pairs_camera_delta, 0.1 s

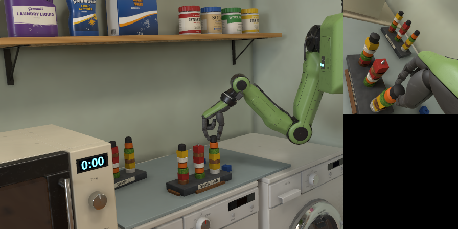R 155 83 1427, 5 99 16, -98 2 18, 10, tips 6 29 125, 22 62 125, 7 45 69, -10 42 62. Base. Camera 508, -5 -98 -17

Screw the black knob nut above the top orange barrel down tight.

position x=+0 y=-1 z=+0 rotation rx=+0.1 ry=+0.1 rz=+0.1 grip=-10 thumb thumb_x=+10 thumb_y=+11 thumb_z=-3 index index_x=-5 index_y=-9 index_z=-3 middle middle_x=+0 middle_y=+0 middle_z=+0 ring ring_x=+0 ring_y=+0 ring_z=+0 | base forward=+0 left=+0 turn_left=+0.0
